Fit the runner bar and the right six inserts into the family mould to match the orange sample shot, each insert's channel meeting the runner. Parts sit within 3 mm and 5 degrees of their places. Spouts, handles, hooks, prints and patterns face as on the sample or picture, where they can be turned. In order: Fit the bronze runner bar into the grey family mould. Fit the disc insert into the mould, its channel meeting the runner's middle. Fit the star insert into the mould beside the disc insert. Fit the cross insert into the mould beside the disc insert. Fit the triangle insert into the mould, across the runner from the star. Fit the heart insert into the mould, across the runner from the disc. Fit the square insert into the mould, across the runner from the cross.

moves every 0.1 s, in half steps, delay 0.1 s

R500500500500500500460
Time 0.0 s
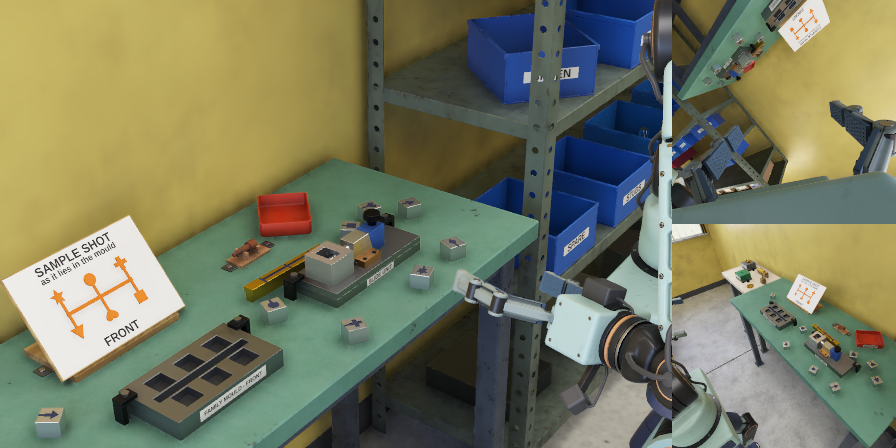C529 R549673526443507582422465449138e595597520

R490504499497500500460
R476508501494498500460e508500496
R449518502490498502460e504500498
R423526501485496503460
R400536505479496500460
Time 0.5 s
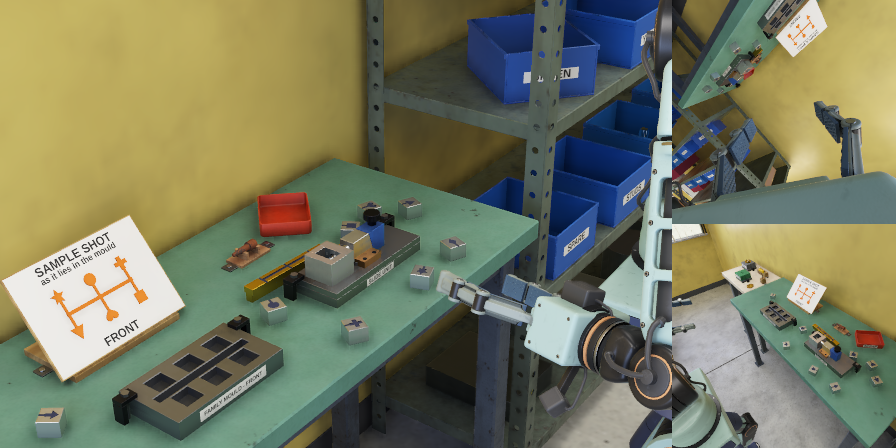C529 R535678526441514580423459451079e594598520

R390540510475496502460
R386540514473494504470
R385542519475494502500
R384542526473494501500
R386540530470496501500
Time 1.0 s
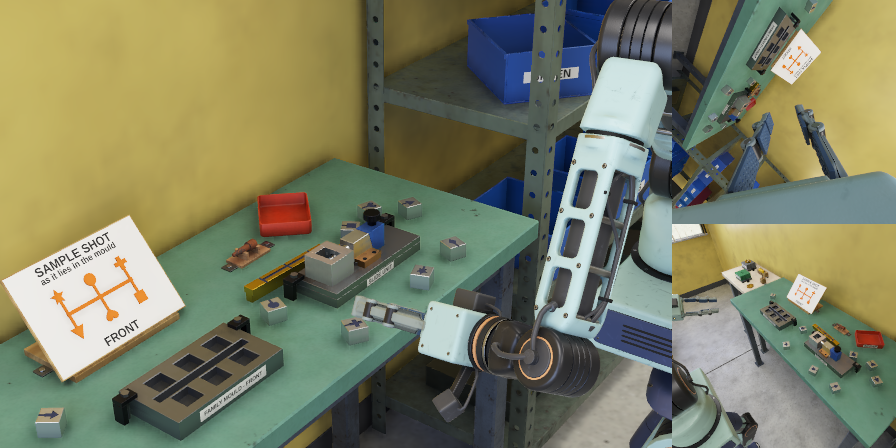C529 R504689531439531573426446460042e581600525

R388540537470496501500
R390540541470496501500
R394540549470498501500
R396540556470498501500
R398540563467498501500
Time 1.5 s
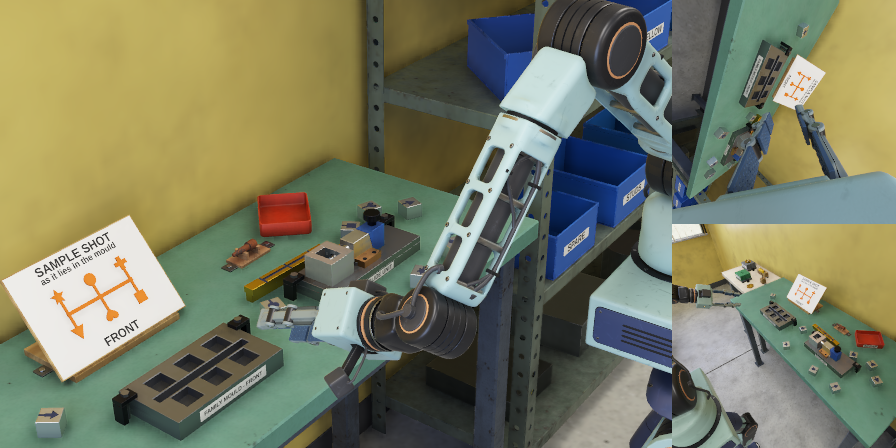C529 R477699543438547563427437474042e568603535

R405538569467500499500
R412538577467502499500
R416538584467502499500
R422536593464502499500
R431534601464502499500
